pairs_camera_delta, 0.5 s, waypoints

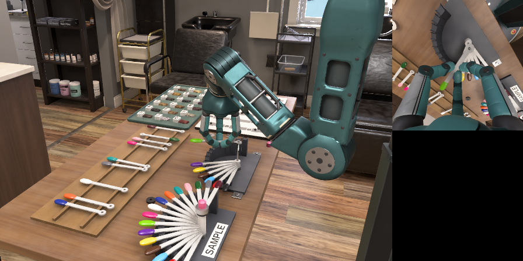R 60 27 922, 1 85 52, -4 52 -85, 9, tips 0 -15 152, 10 6 151, -9 5 151. Base. Camera 1401, 0 -91 -42

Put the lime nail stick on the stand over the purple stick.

position x=-1 y=+6 z=+1 rotation rx=+0.0 ry=+0.1 rz=+0.0 grip=-9 thumb thumb_x=+0 thumb_y=+11 thumb_z=-5 index index_x=-1 index_y=-6 index_z=-1 middle middle_x=+2 middle_y=-7 middle_z=-2 | base forward=+0 left=+0 turn_left=+0.0
